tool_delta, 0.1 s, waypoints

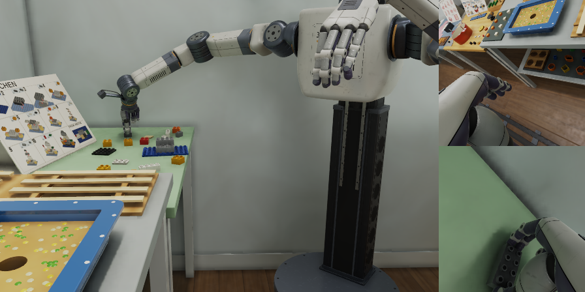R -389 369 1605, 0 100 0, -25 0 97, 59, tips 15 8 124, 24 83 125, 7 83 125, -10 40 65, -21 39 58. L 203 65 699, 0 100 0, 64 0 77, 96, tips 15 12 123, 21 -106 124, 4 -106 125, -13 -107 122, -28 -104 102. Base. Camera 1150, 0 26 96, 100 1 0

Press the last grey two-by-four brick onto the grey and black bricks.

R500500500500500499484t501522498i499490499m500491498r500500499l501500499
